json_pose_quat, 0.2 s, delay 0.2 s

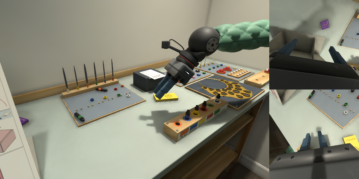R 625 -151 107, 27 58 -77, 85 -52 -9, 26. L 818 332 237, 0 0 -100, 0 -100 0, 110. Base. Camera 297 182 349, 73 -52 -45, -58 -81 -1
{"right": {"position": [0.625, -0.151, 0.107], "rotation": [0.202, -0.828, -0.446, -0.272], "gripper": 0.026}, "left": {"position": [0.818, 0.332, 0.237], "rotation": [0.001, -1.000, 0.000, 0.001], "gripper": 0.110}, "base": [0.000, 0.000, 0.000]}

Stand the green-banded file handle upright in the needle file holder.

{"right": {"position": [0.676, -0.066, 0.096], "rotation": [0.142, -0.889, -0.340, -0.271]}, "left": {"position": [0.818, 0.333, 0.237]}, "base": [0.000, 0.000, 0.001]}
